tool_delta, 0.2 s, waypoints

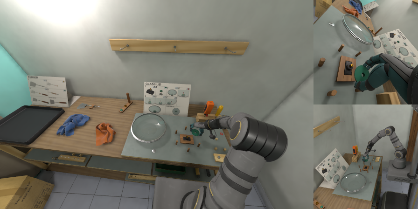R 272 630 415, 0 100 0, -74 0 67, 47, tips 13 10 105, 20 70 106, 5 70 105. Base. Camera 747, 0 67 75, 100 0 0

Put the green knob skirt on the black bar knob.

R527529499500500489485t500511499i500497500m500493499
